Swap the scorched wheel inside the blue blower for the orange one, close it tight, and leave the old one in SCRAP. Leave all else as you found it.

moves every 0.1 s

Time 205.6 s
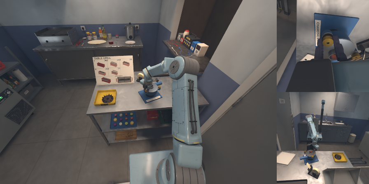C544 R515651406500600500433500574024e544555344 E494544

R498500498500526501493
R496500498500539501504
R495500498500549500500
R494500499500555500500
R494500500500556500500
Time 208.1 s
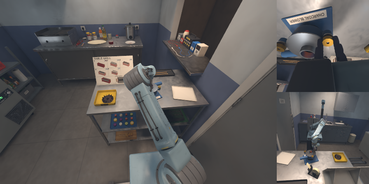C544 R516652410500600500406500467024e493566340 E494544

R501501494500557500500
R500501494500557500500
R499501495500549500500
R499501496500539500500e483517497
R499501498500524500500e487515498
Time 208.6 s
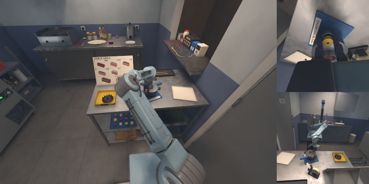C544 R516652407500600500419500558024e482575338 E494544

hold
hold
R500501500500500500510
hold
R500500500
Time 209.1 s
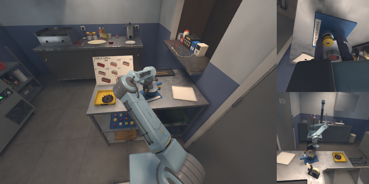C544 R516652407500600500424500565034e481577337 E494544

R500500500
hold
R501500500500494500500
R503500500500486500500
R504500502500474500500
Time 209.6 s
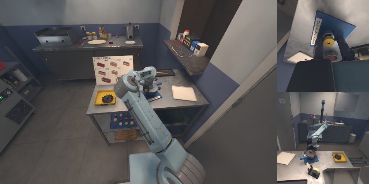C544 R517652407500600500415500552034e482575338 E494544

R503500504500461500500
R502500506500453500500
R501499507501447500500
R499499507501446500500
R497500507500446500500
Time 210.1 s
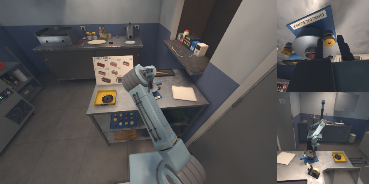C544 R517652410500600500408500462034e492567340 E494544

R496500507500446499500
R496499506500445500500
R494499504500445500500
R494500503500446500500
R492500501500445499500
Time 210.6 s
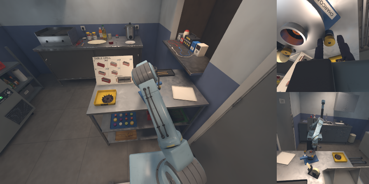C544 R514652413500600500487500401034e503562341 E494544

R493500500500446499500
R493500498500446500500
R493500497500445500500
R494500495500445500500
R495500494500445499500
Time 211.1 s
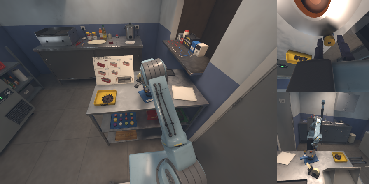C544 R510652411500600500580500440034e512557342 E494544

R497500494500445499500
R498500493499446499500
R500500493500446500500
R501500493500445500500
R503500492500446499500
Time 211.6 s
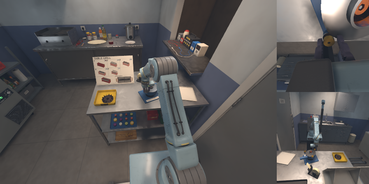C544 R510652407500600500592500539034e522554342 E494544

R503500493500445500500
R505500494500446500500
R506500496500446500500
R506500498500446500500
R508500499500446499500
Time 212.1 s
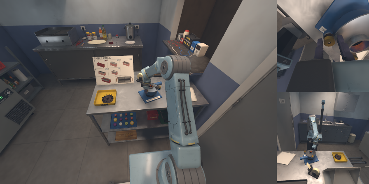C544 R513652405500600500512500599034e534552342 E494544

R508500500500445499500
R507500501500446500500
R506500502500454500500
R505500502500466500485
R501500502500480500500
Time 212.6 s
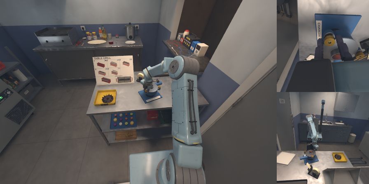C544 R516652406500600500435500576029e544554344 E494544

R499500503500492500500
R499500501
hold
R499500499500511500500
R498500498500524500492
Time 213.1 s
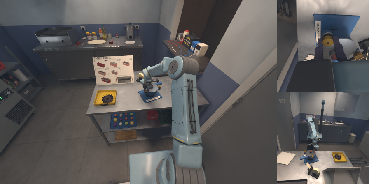C544 R515652406500600500441500581024e543555344 E494544

R496500498500538500500
R495500498500548501504
R494500499500555501500
R494500500500557501500
R494500501500557500500
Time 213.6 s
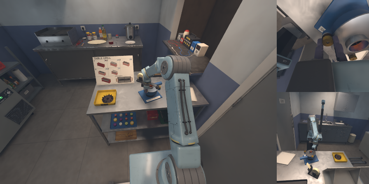C544 R512652406500600500533500594024e534553342 E494544

R494500503500557500500
R495500504500558500500
R496500505500558501500
R497500506500558501500e476504499
R499500506500557501500
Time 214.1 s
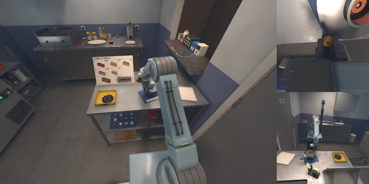C544 R510652408500600500599500513024e521554342 E494544

R500500506500557501500
R501501506500557501500
R503501506500557500500
R504501505500558501500
R505501504500558501500
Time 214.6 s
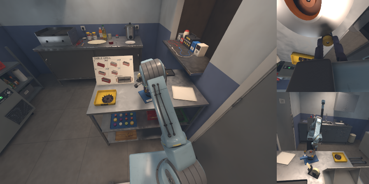C544 R511652411500600500557500418024e511557341 E494544

R506501503500557500500
R506501502500558500500
R507501500500558500500
R506501499500557500500
R506501498500558500500
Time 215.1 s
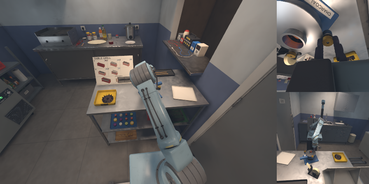C544 R515652411500600500453500412024e501562341 E494544

R505501496500557500500
R504501495500558500500
R503501495500557500500
R502501494500557500500
R501501494500551500500
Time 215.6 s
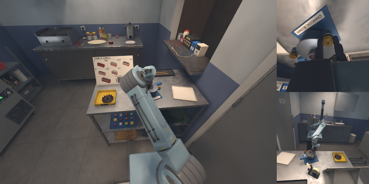C544 R516652409500600500400500501024e490569339 E494544

R500501495500544500500
R499501496500533500500
R499501498500523500500
R499501499500513500500
R500501499500506500500
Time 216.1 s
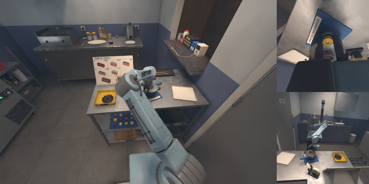C544 R516652408500600500411500545024e484574338 E494544

hold
hold
R500501500500501500510
hold
hold
